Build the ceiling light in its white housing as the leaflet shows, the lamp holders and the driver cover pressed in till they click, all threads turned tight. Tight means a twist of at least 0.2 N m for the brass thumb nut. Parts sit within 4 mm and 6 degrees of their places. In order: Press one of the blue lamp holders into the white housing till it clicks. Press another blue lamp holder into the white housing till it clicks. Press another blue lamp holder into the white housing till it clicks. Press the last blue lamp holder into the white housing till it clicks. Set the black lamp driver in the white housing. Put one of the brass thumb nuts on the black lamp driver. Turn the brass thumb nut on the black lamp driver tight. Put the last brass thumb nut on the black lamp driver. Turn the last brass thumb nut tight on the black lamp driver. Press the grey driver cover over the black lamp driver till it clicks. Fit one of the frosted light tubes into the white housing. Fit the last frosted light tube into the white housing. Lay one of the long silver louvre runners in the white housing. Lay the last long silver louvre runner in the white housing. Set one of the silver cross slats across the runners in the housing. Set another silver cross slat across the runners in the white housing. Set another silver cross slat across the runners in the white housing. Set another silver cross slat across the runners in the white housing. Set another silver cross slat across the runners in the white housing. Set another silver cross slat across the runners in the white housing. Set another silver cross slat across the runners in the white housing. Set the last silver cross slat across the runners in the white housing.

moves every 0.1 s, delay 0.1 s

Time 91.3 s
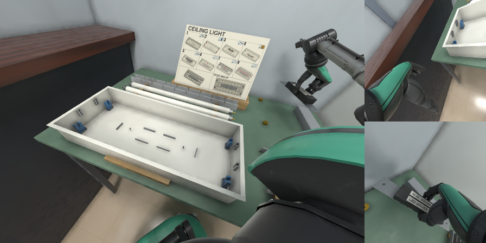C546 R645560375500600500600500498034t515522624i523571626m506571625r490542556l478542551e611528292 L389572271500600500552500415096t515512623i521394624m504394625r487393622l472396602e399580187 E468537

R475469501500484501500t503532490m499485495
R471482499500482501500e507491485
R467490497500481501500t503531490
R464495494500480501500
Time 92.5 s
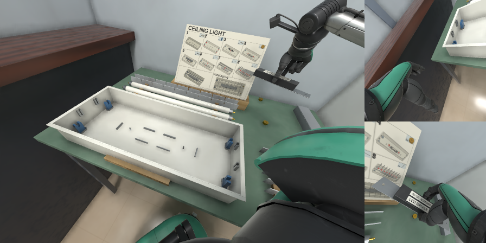C546 R596549368500600500568500573034t515522624i524571625m507571625r490543556l478542551e618519275 L389572271500600500552500415096t515512623i521394624m504394625r487393622l472396602e399580187 E468537

R443496499500482501500
R443497498500483501500
R443497496500485501500
R443498494500486501500
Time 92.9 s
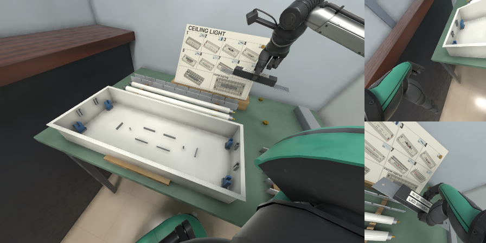C546 R573548367500600500548500588034t515522624i524571625m507571625r490543556l478542551e615523283 L389572271500600500552500415096t515512623i521394624m504394625r487393622l472396602e399580187 E468537

R444499492500488501500
R444499491500489500500
R444499488500490500500
R444499486500491501500e473525537
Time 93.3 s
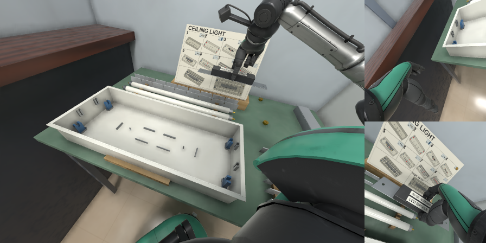C546 R549548363500600500533500594034t515522624i524571625m507571625r490543556l478542551e608532297 L389572271500600500552500415096t515512623i521394624m504394625r487393622l472396602e399580187 E468537

R446500484500493501500e469521535
R447500482499494500500
R447501479499496500500e465509531
R447502477500497500500e470489524
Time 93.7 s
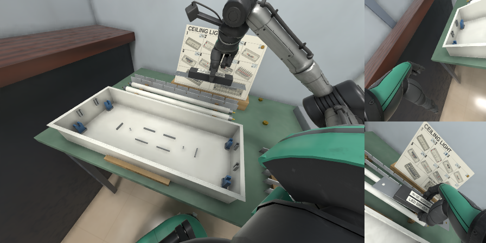C546 R527548356499600499525501597034t515522624i524571625m507571625r490543556l478542551e594539311 L389572271500600500552500415096t515512623i521394624m504394625r487393622l472396602e399580187 E468537

R449502474500498500500e474476519
R452501470e471471517
R454502468e468469515
R455503467500502500500e466466513
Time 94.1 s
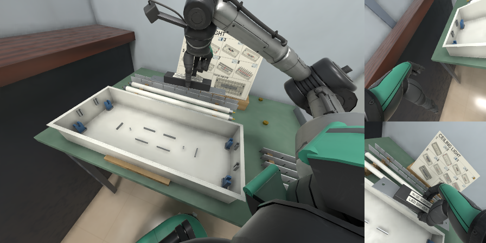C546 R506550344500600500524500597034t515522624i524571625m507571625r490543556l478542551e581528318 L389572271500600500552500415096t515512623i521394624m504394625r487393622l472396602e399580187 E468537

R459508467500503500500e463471511
R464515467500504500500e463482510
R470525471e468487507
R477535477500502501500e474487504
